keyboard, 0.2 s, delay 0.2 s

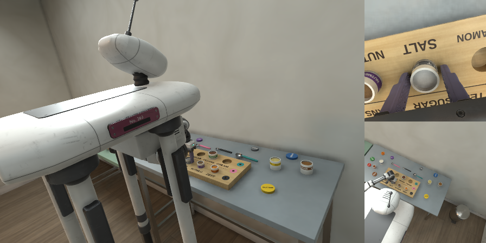R -60 595 1099, 0 100 -1, -74 0 68, 49. Base. Camera 649, -5 31 95, 99 16 0

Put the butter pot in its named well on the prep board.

> d1 r10 z7
